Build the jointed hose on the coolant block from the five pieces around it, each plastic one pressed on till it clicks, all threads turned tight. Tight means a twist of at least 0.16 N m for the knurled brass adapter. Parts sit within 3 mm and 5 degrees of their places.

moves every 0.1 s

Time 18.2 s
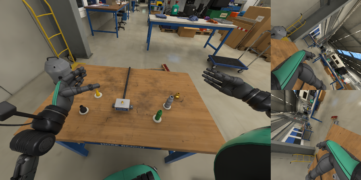C546 R586555333414484548540538584096t515488623i521606624m504606625r487607622l472604602e600579209 L459555318573490567568503427096t515512623i521394624m504394625r487393622l472396602e435603194

hold
L500499500
L500496500e504498500
R500501500 L500493500e507495500
Re498494499 L500490499e507491499
Re497493498 L500489499e506489499
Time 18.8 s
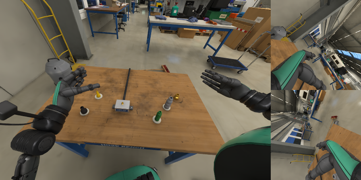C545 R586558334414484548539538584096t515488623i521606624m504606625r487607622l472604602e599581210 L459555319573490567568503427096t515512623i521394624m504394625r487393622l472396602e437604195

Re497491498 L500486499e505486499
Re496489498 L500484500e505483499
R500501500e496488498 L500482500e505481499
Re495487498 L500481500e505480499
Re494487499 L500481500e505479498
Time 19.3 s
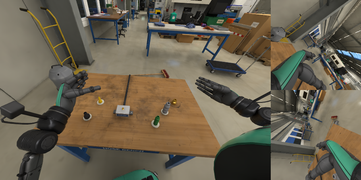C543 R584568338413484548539538584096t515488623i521606624m504606625r487607622l472604602e596585214 L458556323573490568568503427096t515512623i521394624m504394625r487393622l472396602e438606199

Re494486499 L500479500e505477499
Re494485499 L500478500e505477499
Re494485499 L500478500e505477499
Re493485500 L500478500e505477500
Re493485500 L500478500e504477499
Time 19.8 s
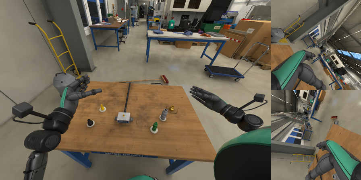C540 R583580343413484547539538584096t515488623i521606624m504606625r487607622l472604602e591590218 L456558328573489568568503427096t515512623i521394624m504394625r487393622l472396602e440606204

Re493485501 L500479500e504477499
Re493485501 L500480500e503477499
Re494485501 L500481500e503479499
Re495487501 L499483500e504481500
R500500500e495489501 L499485501e504484500
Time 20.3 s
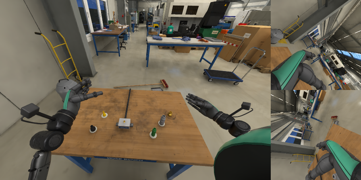C538 R582593347413484547539538584096t515488623i521606624m504606625r487607622l472604602e586596223 L455560332573490568568503427096t515512623i521394624m504394625r487393622l472396602e440608207

Re495490501 L500487501e504486500
Re497492501 L500489500e503489500
R500499500e498494501 L500492500e503492500
Re499496501 L500495500e504495500
L500496500e504497500
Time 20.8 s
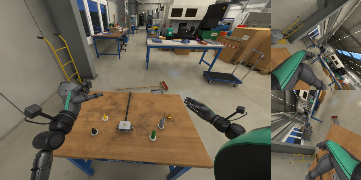C537 R581599348413484547539538584096t515488623i521606624m504606625r487607622l472604602e584598225 L454561333573490568568503427096t515512623i521394624m504394625r487393622l472396602e441609209

Le502499500
L500499500
hold
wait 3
Li501500500r500513502l500503502
Li502500500m501500500r501546492l502524507
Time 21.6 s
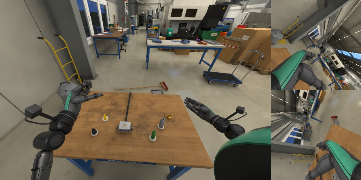C537 R581599348413484547539538584096t515488623i521606624m504606625r487607622l472604602e584598225 L454561334573490568568503427096t515512623i521394624m504394625r487397622l472396603e442609209

Li502500500m502500500r502560468l506556494
Lr502547450l507560465
R500499500 Lr502519457l504535454
Lr501503477l501507468
Lr500500492l500499487
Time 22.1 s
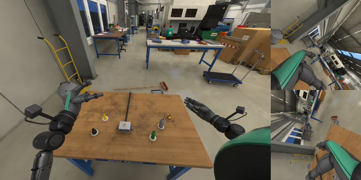C537 R581599348413484547539538584096t515488623i521606624m504606625r487607622l472604602e584598225 L454561334573490568568503427096t515512623i523394624m506394625r490460569l478462565e442609209

hold
Lr500500499l501500498
Ri501500500r500487501l500497502 Lr500500499l501500498
Ri502500500m501500500r500460494l502476507
Ri502500500m502500500r502440468l506444494 Ll500500499
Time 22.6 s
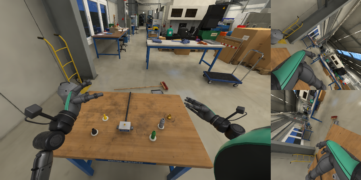C537 R581599348413484547539538584096t515488623i523605624m505606625r487575619l473587609e584598225 L454561334573490568568503427096t515512623i523394624m506394625r490460566l479461560e442609209

Rm502500500r503451451l507440465
Rr503478455l504465454
Rl501493468
Rl500501487
Rt500501500i500497501m500499500r500500497l501501495
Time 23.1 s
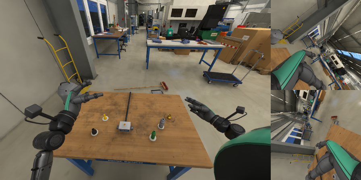C537 R581599348413484547539538584096t515488623i523605624m506606625r490540567l478539562e584598225 L454561334573490568568503427096t515512623i523394624m506394625r490460566l479461560e442609209

R500502501501498497500t500506501i500490501m500493500
R499504503502496494500t500511501i500486501m500488500
R499507505503494490500t500515501i501488500m500488500
R498509505503493487500t500513500i501489500m500488500
R498510506503492486500t500512500i500489500m500488500
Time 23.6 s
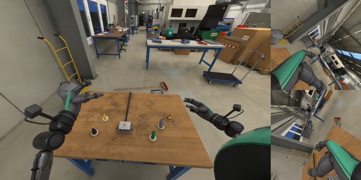C537 R580603350408496539536529589067t515505624i524586626m506589625r490540566l479539560e586598229 L454561334573490568568503427096t515512623i523394624m506394625r490460566l479461560e442609209

R498511506504491485500t500513500i500489500m500488500
R497511507504490484500t500511500i500496500m500488500
R497512506504490484500t500503500i500495500m500495500
R497511507504490484500t500502500m500496500
R497511506504490483500t500506499i500495499m500496499l500500499
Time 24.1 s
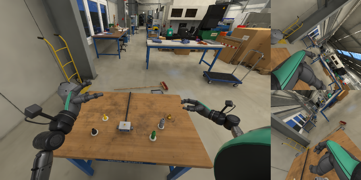C537 R579610353405520523525513596045t515516624i524576626m506577625r490540566l479539560e591597237 L454561334573490568568503427096t515512623i523394624m506394625r490460566l479461560e442609209

R496511506505491483500t500499500i500499500m500499500
R496511506505491484500t500501500
R496511507504490484500t500499500
R496511507504490484500
R496512506504491484500l500500501
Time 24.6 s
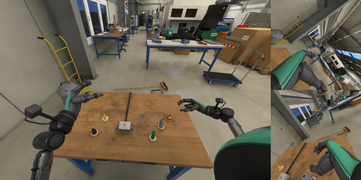C537 R577617355412546509510500599043t515518624i524576626m506576625r490540566l479539559e596594245 L454561334573490568568503427096t515512623i523394624m506394625r490460566l479461560e442609209

R496512506504491484500 L500500500
R496511506504490484500
R495511506505490484500
R495512506505491483500
R495512506505491483500
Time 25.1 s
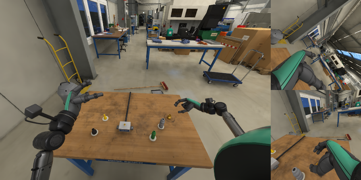C537 R575625358428569500492492599043t515518624i524576626m506576625r490540566l479539560e599591252 L454561334573490568568503427096t515512623i523394624m506394625r490460566l479461560e442609209

R495511505504490484500
R495511505504490484500
R495512505504491484500
R494512506505491484500
R494512506505490484500
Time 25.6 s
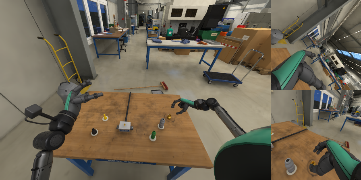C537 R574632361451587495472490595043t515518624i524576626m506576625r490540566l479539560e601588257 L454561334573490568568503427096t515512623i523394624m506394625r490460566l479461560e442609209

R495512505504490484500
R495512505504491484500
R494513505505491484500e504494508
R494513505505490484500
R494513504504490484500
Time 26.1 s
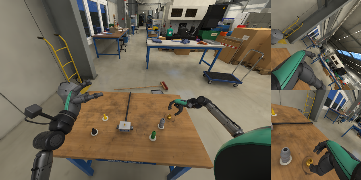C537 R572639363479598495453494588043t515518624i524576626m506576625r490540566l479539560e602585262 L454561334573490568568503427096t515512623i523394624m506394625r490460566l479461560e442609209

R495511504504491486500
R495510504504493487500
R496509503503494489500
R496508502503494491500
R498505501502496494500
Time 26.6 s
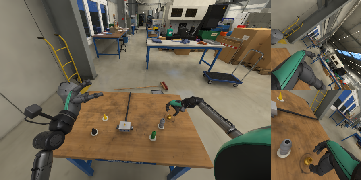C537 R571644365499600499442500581043t515518624i524576626m506576625r490540566l479539560e602585266 L454561334573490568568503427096t515512623i523394624m506394625r490460566l479461560e442609209

R499502501
hold
hold
R500509499
R500518498
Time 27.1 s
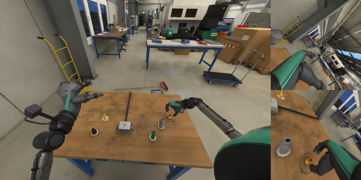C537 R571647365500600500441500581043t515518624i524576626m506576625r490540566l479539560e601585266 L454561334573490568568503427096t515512623i523394624m506394625r490460566l479461560e442609209

R500526498
R500528499
R500525499
R500518499
R500509500
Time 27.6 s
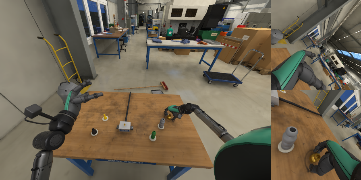C537 R571658364500600500441500581043t515518624i524576626m506576625r490540566l479539560e597589266 L454561333573490568568503427096t515512623i523394624m506394625r490460566l479461560e442609209

hold
hold
hold
Rt500504500i500494500m500495500 L496510499497499502500t500495501i500509501m500506500e493499494
L492522497493497505500t500489501i500514501m500511500e486498488
Rt500504500i500494500m500495500 L487535496490496507500t500489501i500513500m500512500e478496483
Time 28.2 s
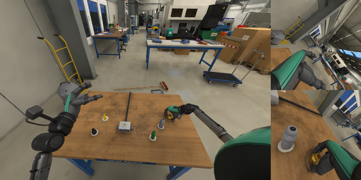C537 R571659365500600500441500581038t515520624i524572626m506574625r490540566l479539560e597589266 L453564333572493569569502428095t515509624i523401625m506398625r490460566l479461560e439609207

Rt500504500i500494500m500495500 L484542495488495509500t500487500i501511500m500512500e475495482
Ri500494500m500495500 L482548495486494510500t500488500i501512500m500512500e483495482
Rt500503500i500494500m500495500 L482549494485494510500t500488500i500512500m500512500
Rt500503501i500499500m500495500 L483550495485494510500t500488500i500505500m500512500
Rt500499500m500495500 L484550495485494510500t500496500i500505500m500505500
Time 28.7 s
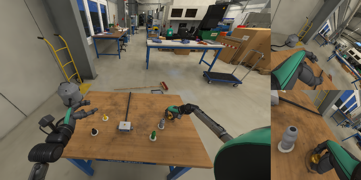C537 R571659365500600500441500581026t515524625i524565626m506566626r490540566l479539560e597589267 L444590331563524574576498435052t515487624i524421625m506420625r490460566l479461560e433607198

Rt500503499i499496499m500499499 L483550495485494511500t500497500i500503500m500505500
Rt500509498i499493498m500497498r500501498l500500498 L482551495485494511500t500497500
Rt500510498r500500497l501500497 L483550496485494511500t500497500e504501500
R500498500t501511498i499494499m500496499r500500497 L483550496485494510500t500492499i500504499m500504499r500499498l500499498e495500502
R499488500r500500497l501500497 L483550496485494510500t500499500i500501500m500501500r500499500l500499500e495500504
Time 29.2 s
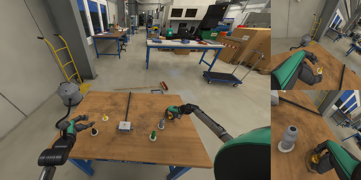C537 R571658364500600500441500581024t515525624i524563626m506565625r490540563l479539557e597589267 L434618329548553570583497445042t515482624i524425625m506425625r490460566l479461559e435607197

R496478500500499500500t501512497i499493498m500495498r500500497 L483550496485494510500i500499500m501499500r500500501l500500501e500501507
R483473500500494500500t501512497i499492498m500494498r500500497l500500498 L485548496485494510500e499502509
R468475500500489500500t501513497r500500497l500500498 L486544496487495509500e496501510
R453480500500484500500t501515497i499491498m500493498l500500498 L488534497490496508500e498501509
R446484500500481500500t502516496i499490497m500493497r499501498l500501498 L491523498493497505500
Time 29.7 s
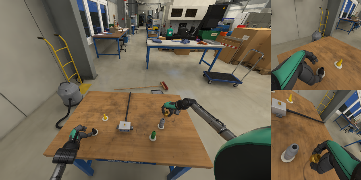C537 R559648365500600500431500572023t515525624i524563626m506564625r491540559l479539554e597587269 L426642327531575559588500453043t515482624i524424625m507424625r490460566l478461560e433607201

R442487499499480501500r499501498l500501498 L495512499496498503500
R442488497500480501500i498491497
R443490494500480500500t502517496r500501499l500501499
R444492491500480500500
R445493489500480500500
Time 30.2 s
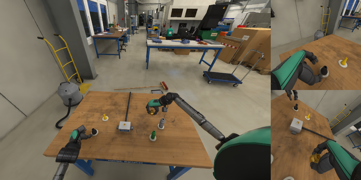C537 R530642363501600500410501543023t515525624i524562626m506564625r490541557l478541552e587589280 L424645327528578557589501455043t515482624i524424625m507424625r490460566l478461560e434607202

R445494486500480501500r500502499l500501499 L500500500
R446495484500480501500
R446496482500480500500
R447497481500480500500
R447498480500480500500
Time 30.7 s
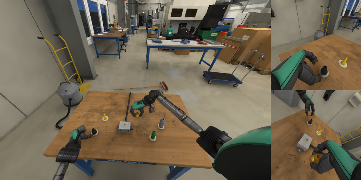C537 R504640356501600500401501512023t515525624i524562626m506564625r490543556l478542551e573591288 L424645327528577557589501455043t515482624i524424625m507424625r490460566l478461560e434607202

R450499479500481501500
R454498480500483501500
R464499484500487500500
R475499489500490500500
R488499494
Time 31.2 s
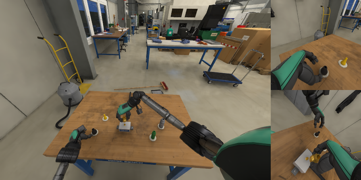C537 R481640346501600500402501481023t515525624i524562626m506564625r490543556l478542551e559591293 L425645327528577557589501455043t515482624i524424625m507424625r490460566l478461560e434607202

hold
hold
hold
R504506495
R507512491
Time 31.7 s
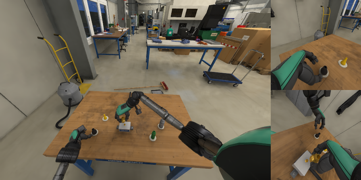C537 R480641345500600500402500480023t515525624i524562626m506564625r490543556l478542551e559591292 L424645327528577557589501455043t515482624i524424625m507424625r490460566l478461560e434607202

R507515492
R504513497
R501512499
R500509500
R500505500
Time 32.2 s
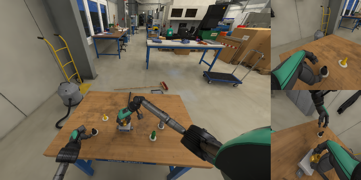C537 R482647343500600500402500480023t515525624i524562626m506564625r490543556l478542551e560593290 L424645327528577557589501455043t515482624i524424625m507424625r490460566l478461560e434607202

hold
hold
R501502500500516499500t501508498i499495498m500497499
R501502501499534499500t501500500i500500501m500499500
R502502501500547500500t500501500i500499500
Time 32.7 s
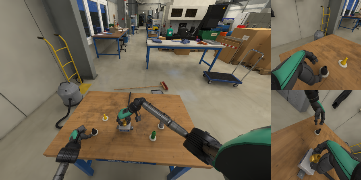C537 R482647343501600500400501502024t515524624i524563626m506565625r490543556l478542551e563595286 L424645327528577557589500455043t515482624i524424625m507424625r490460566l478461560e434607202

R502502501500552500500t500504500i499497499m500499500r500497510l501497509e508520464
R501501500500554500500t500510498i498493497m500496498r500497509l501497508
R501501500500555500500t501515496i498490497m500493497r500499503l501499503
R501500500501555499500r500500497l501501498e476517466
R501500500501555499500t503516496i498490497m499492497e478508485
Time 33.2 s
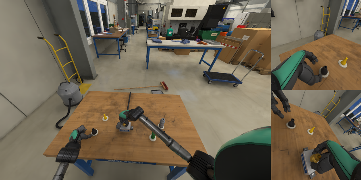C537 R482648343500600499442501581023t514526624i524563626m507565625r490540562l479540556e560605268 L424645327528577557589501455043t515482624i524424625m507424625r490460566l478461560e434607202

R500500500500555499500t503517496i498489497m499491497r500500497l500500498e483499506
R500500500500555500500l500500498e481493521
R500500500500556499500r500501497l500500498e475490528
R501499500501556499500t503515496i498490497m500492498l500501498e463490522
R501499500501555499500t502512497i498491497m500494498r500501498l500501498
